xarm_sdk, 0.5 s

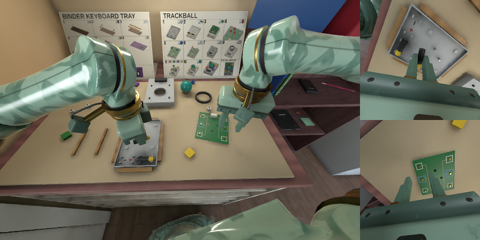R 373 -223 71, 0 0 -100, 50 87 0, 39. L 411 40 59, 0 0 -100, 99 11 0, 12. Base. Head -16 51. Camera 210 -21 363, 60 -17 -78, -27 -96 0
right.set_servo_cartesian([373.1, -222.9, 70.9, 180.0, -0.1, 150.1])
right.set_gripper_position(301)
left.set_servo_cartesian([411.3, 39.8, 58.6, 179.8, 0.2, 96.2])
left.set_gripper_position(92)
base.move(0.0, 0.0, 0.0)
head.move(-15.9, 51.2)

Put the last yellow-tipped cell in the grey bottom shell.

right.set_servo_cartesian([373.2, -222.9, 71.0, 180.0, -0.1, 150.1])
left.set_servo_cartesian([376.1, 91.7, 47.1, 180.4, 0.0, 76.1])
left.set_gripper_position(3)
